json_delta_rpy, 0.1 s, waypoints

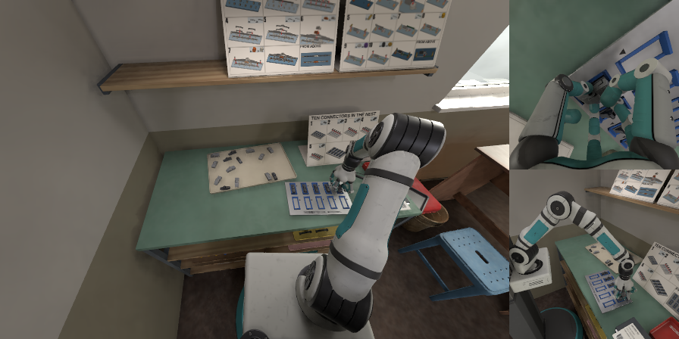R 547 -262 31, -4 -5 -100, -4 100 -5, 22, tips 0 -17 143, 25 -8 108, 16 15 150, -11 16 148, -25 -9 108. Base. Camera 20 186 794, 64 1 -77, 1 -100 0

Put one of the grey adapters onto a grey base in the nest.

{"arm": {"position": {"x": 0.2, "y": -0.3, "z": 0.3}, "rotation": {"roll": -0.1, "pitch": -0.2, "yaw": 0.0}, "grip": 0.04, "thumb": {"thumb_x": 0.0, "thumb_y": 5.1, "thumb_z": 0.3}, "index": {"index_x": 0.1, "index_y": 0.0, "index_z": -0.1}, "middle": {"middle_x": -1.5, "middle_y": -11.0, "middle_z": -5.1}, "ring": {"ring_x": -2.5, "ring_y": -10.7, "ring_z": -4.0}, "little": {"little_x": -0.2, "little_y": 0.2, "little_z": 0.7}}, "base": {"forward": -0.4, "left": 0.4, "turn_left": -0.1}}
